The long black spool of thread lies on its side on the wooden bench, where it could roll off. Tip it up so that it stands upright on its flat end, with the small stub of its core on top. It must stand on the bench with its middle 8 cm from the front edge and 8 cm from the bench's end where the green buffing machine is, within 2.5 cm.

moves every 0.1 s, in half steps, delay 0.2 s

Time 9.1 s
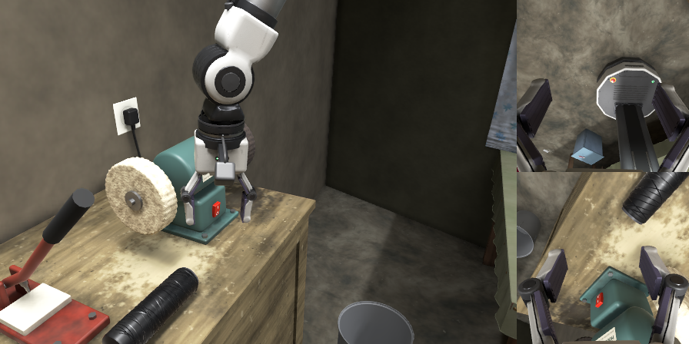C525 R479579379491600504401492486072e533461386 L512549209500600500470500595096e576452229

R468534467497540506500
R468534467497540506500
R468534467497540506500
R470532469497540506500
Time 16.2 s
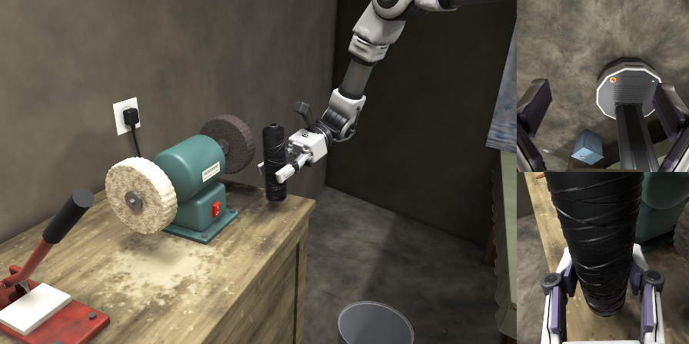C525 R504588443425529440438502578046e566500449 L512549209500600500470500595096e576453228

hold
hold
hold
hold
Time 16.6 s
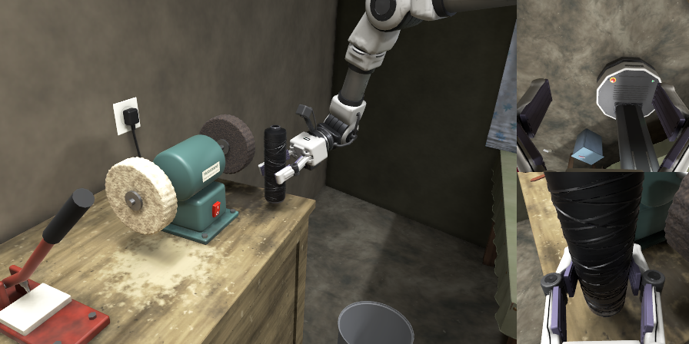C525 R504590444423526442440501580046e563504447 L512549209500600500470500595096e576453228

hold
R505494497
R505492497
R505492497
hold
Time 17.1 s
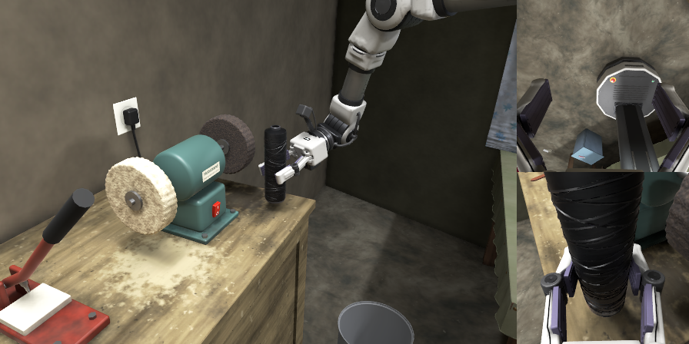C525 R504590444423527441439501580046e564503447 L512549209500600500470500595096e576453228

hold
hold
R498506500
R496516501
R493522503
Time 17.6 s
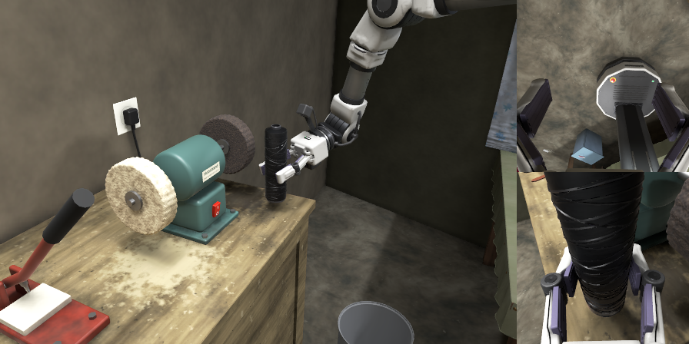C525 R504589444423527441440501580046e563504447 L512549209500600500470500595096e576453228

R496522501
R498520500
R502516498
hold
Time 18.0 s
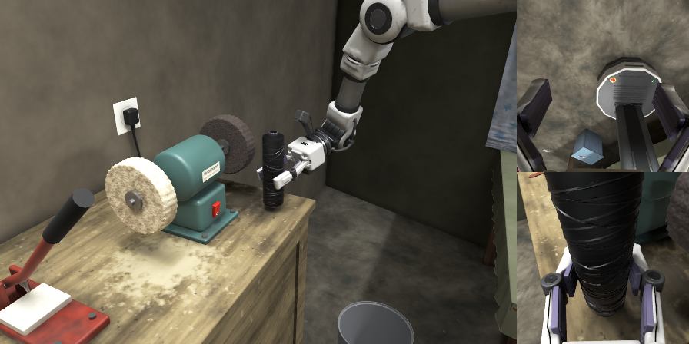C525 R503593445424526441439501579046e559509442 L511549209500600500470500595096e576453228

R502500498
hold
hold
hold
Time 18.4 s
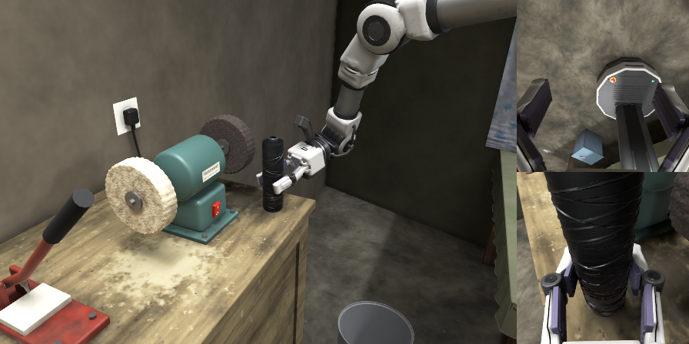C525 R503596445423526441439501580046e558513440 L512549209500600500470500595096e576453228

R502498498500500500528
hold
hold
hold
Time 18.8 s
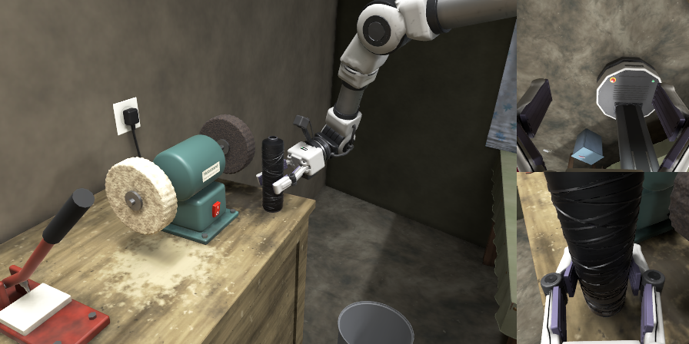C525 R502596445423526441439501580049e558513440 L512549209500600500470500595096e576453228

hold
hold
R508494503
R517492509
R528490516
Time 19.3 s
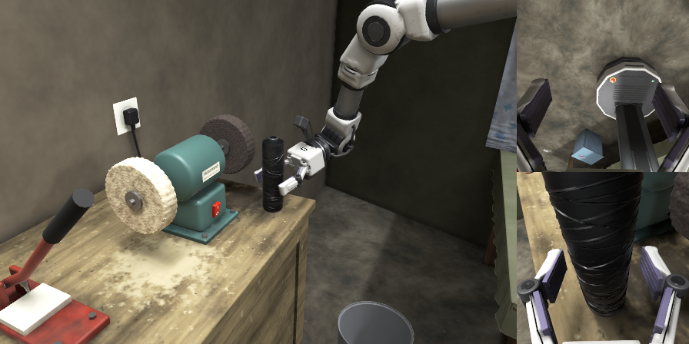C525 R502596445423526441439501580074e558513440 L512549209500600500470500595096e576453228

R537488524
R544484531500500500523
R550480534
R551476536
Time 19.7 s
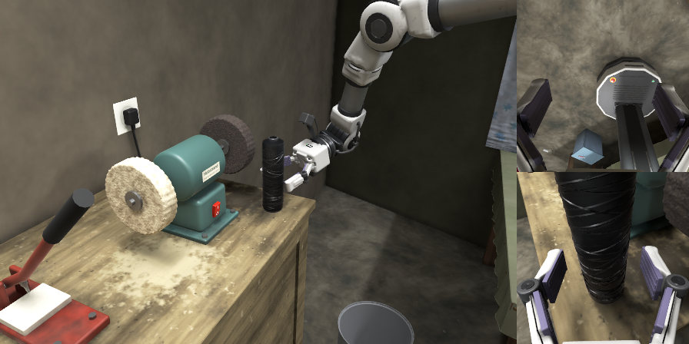C525 R507595448423526442440501580074e561512443 L512549209500600500470500595096e576453228

R553472536
R548474531
R535478523
R522486513
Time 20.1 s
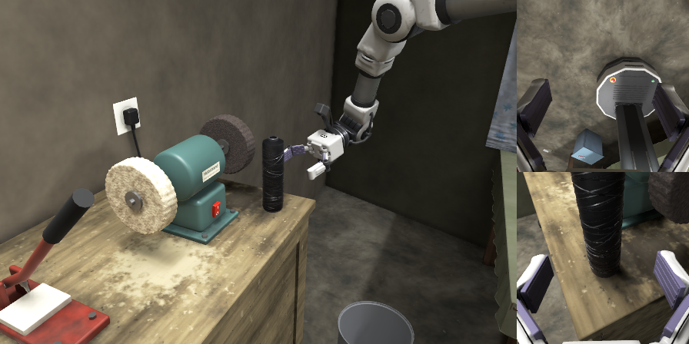C525 R516591455423527442440501580096e568508449 L512549209500600500470500595096e576453228

hold
hold
hold
hold
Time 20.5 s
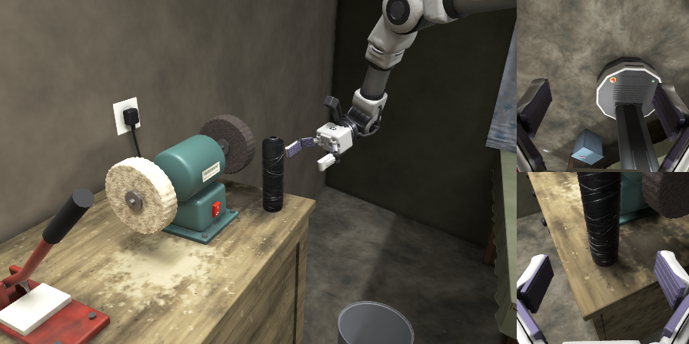C525 R521589459423527441440501580096e573506453 L512549209500600500470500595096e576453228

hold
hold
hold
hold
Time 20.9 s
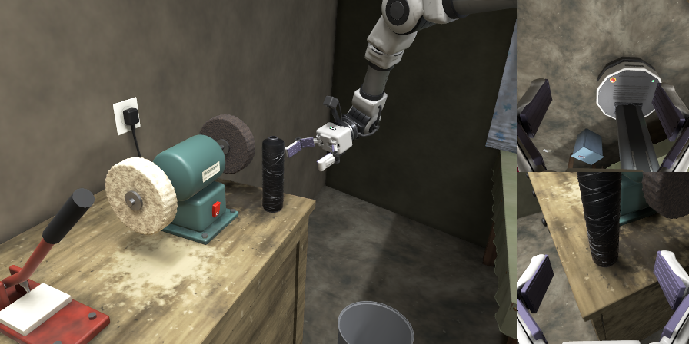C525 R521589459423527441439501580096e572506453 L512549209500600500470500595096e576453228

hold
hold
R504496499
hold
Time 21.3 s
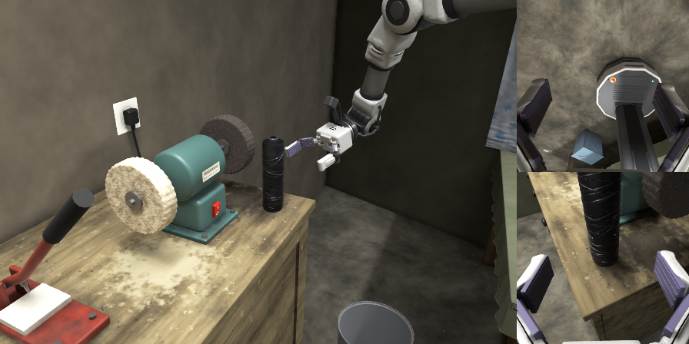C525 R521589459423527441439501580096e572506453 L512549209500600500470500595096e576453228

done
